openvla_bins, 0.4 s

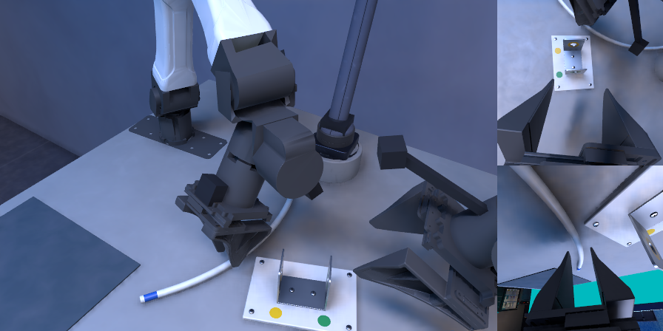R -25 118 598, -38 88 30, 63 48 -61, 31. L 138 89 490, -52 48 71, 41 -58 70, 75. Camera 490, 0 -79 -62

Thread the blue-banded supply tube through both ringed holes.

125 139 133 127 129 128 104 128 128 128 128 128 128 255
